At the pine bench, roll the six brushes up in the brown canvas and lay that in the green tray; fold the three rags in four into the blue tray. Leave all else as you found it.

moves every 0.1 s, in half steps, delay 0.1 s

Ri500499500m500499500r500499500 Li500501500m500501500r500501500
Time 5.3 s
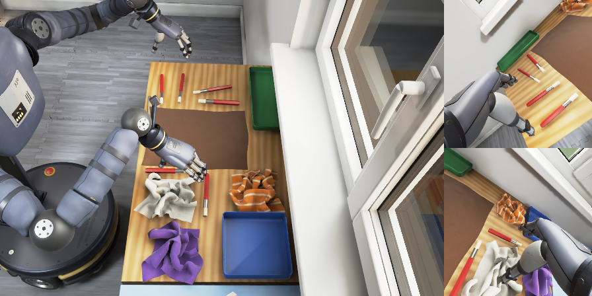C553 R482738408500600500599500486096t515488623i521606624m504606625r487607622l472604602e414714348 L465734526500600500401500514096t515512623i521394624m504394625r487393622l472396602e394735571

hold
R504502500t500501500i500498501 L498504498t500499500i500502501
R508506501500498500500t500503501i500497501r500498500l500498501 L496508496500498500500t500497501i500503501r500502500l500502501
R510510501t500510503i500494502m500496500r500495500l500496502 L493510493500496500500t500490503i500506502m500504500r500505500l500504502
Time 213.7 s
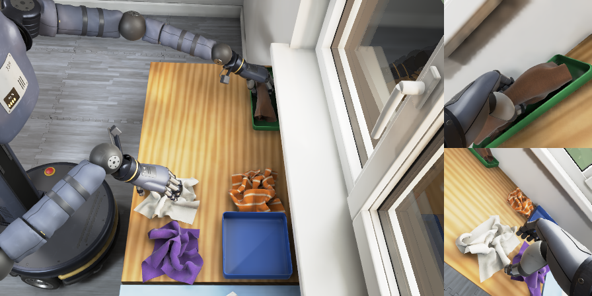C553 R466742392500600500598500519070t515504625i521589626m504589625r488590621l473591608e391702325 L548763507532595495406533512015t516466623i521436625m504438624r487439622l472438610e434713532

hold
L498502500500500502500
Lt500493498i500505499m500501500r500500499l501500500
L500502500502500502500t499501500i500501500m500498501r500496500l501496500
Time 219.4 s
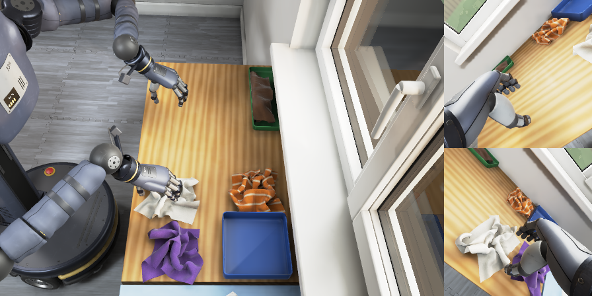C553 R466742392500600500598500519070t515504625i521589626m504589625r488590621l473591608e391702325 L465739472506600500401506512064t515493625i521414625m504413625r487413622l473411609e423708554

L430496463501504506500
L449498473501502506500
L468498483501502506500
L485498492
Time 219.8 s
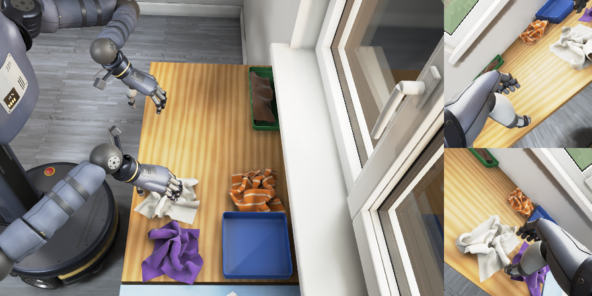C553 R466742392500600500598500519070t515504625i521589626m504589625r488590621l473591608e391702325 L450738464501600500401501515065t515493625i521413625m504413625r487412622l473410609e427710547

hold
hold
hold
B500500498
B500500491
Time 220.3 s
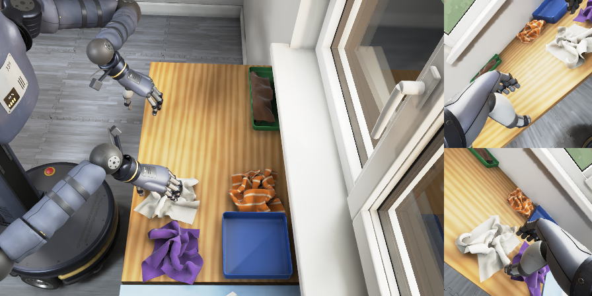C553 R466742392500600500598500519070t515504625i521589626m504589625r488590621l473591608e391702325 L448738463500600500401500516065t515493625i521413625m504413625r487412622l473410609e428710545

B500500480
B500500469
R500500496 B500500460
B500500452
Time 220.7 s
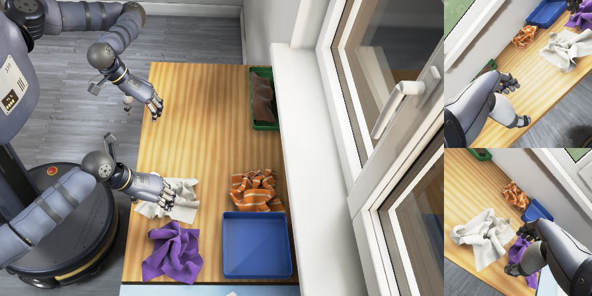C553 R462742383500600499599500512070t515504625i521589626m504589625r488590621l473591608e384702322 L448738455500600500403500523065t515493625i521413625m504413625r487412622l473410609e433710540

R498500498 L500500498 B500500445
B500500438
B500500432
L498500498 B500500427
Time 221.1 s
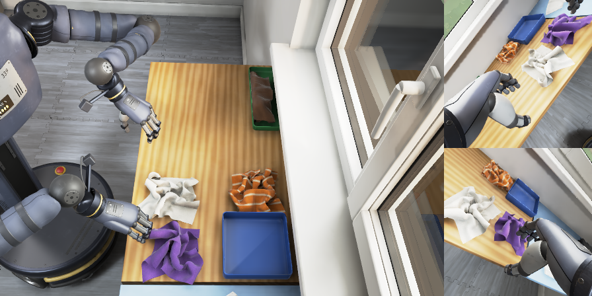C553 R448742361500600499600500494070t515504625i521589626m504589625r488590621l473591608e362702315 L448738435499600500408499540065t515493625i521413625m504413625r487412622l473410609e446710523

B500500424
L500500500500502500500 B500500422
R498498500 B500500422
B500500422
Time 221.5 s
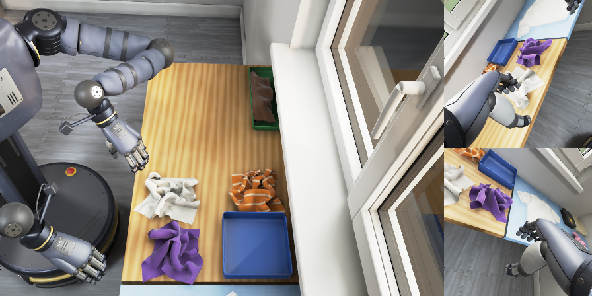C553 R424742337500600500596500471070t515504625i521589626m504589625r488590621l473591608e330702313 L441738409499600500421499561065t515493625i521413625m504413625r487412622l473410609e460710495

B500500424
R500500500 B500500427
B500500432
B500500437
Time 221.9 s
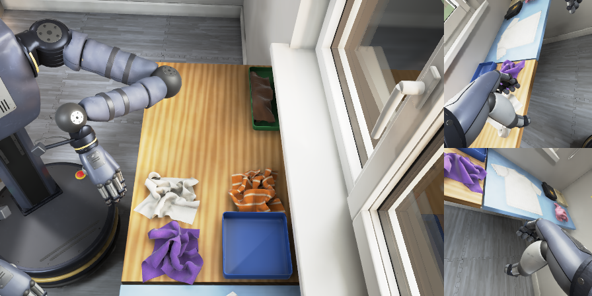C553 R396742320500600500586500450070t515504625i521589626m504589625r488590621l473591608e298702318 L429738386500600500437499577065t515493625i521413625m504413625r487412622l473410609e467710465

B500500444
B500500452
R502500502 L500500502 B500500461
B500500470
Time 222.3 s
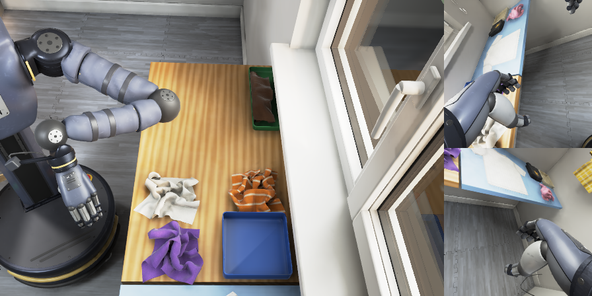C553 R373742312500600500577500436070t515504625i521589626m504589625r488590621l473591608e276702326 L417738371500600501450499587065t515493625i521413625m504413625r487412622l473410609e468710442

B500500480
L502500502 B500500490
R504500502 L502500502500498500500 B505500498
B517500501
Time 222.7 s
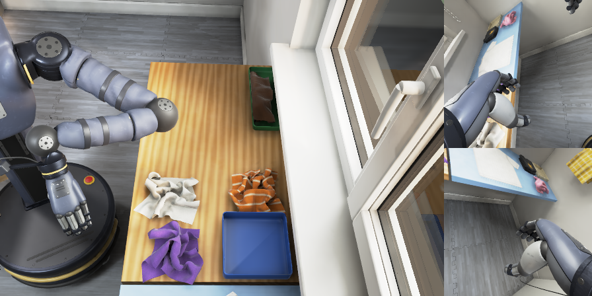C553 R366742310500600500574500432070t515504625i521589626m504589625r488590621l473591608e268702331 L413738367500600501455499589065t515493625i521413625m504413625r487412622l473410609e467710433

B532500501
B544500500
L503504494 B551500500
B554500500
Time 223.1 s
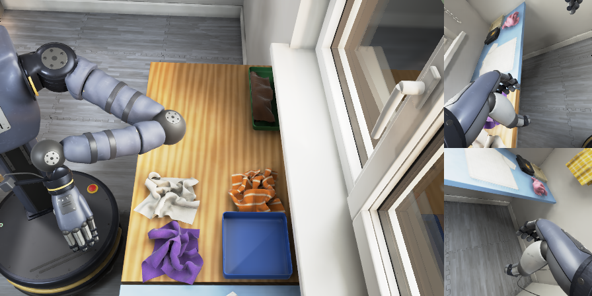C553 R374742297500600500574500432070t515504625i521589626m504589625r488590621l473591608e274702319 L420738354500600500454500589065t515493625i521413625m504413625r487412622l473410609e473710422

B550500500
B541500500
B527500500
R496496504 B512500500
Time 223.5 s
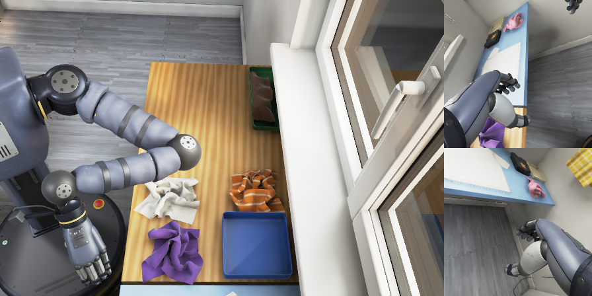C553 R385742278500600500574500432070t515504625i521589626m504589625r488590621l473591608e285702301 L430739336500600501454499589065t515493625i521413625m504413625r487412622l473410609e484710403

B502500504
B499500511
B499500521
R504502498 B500500531
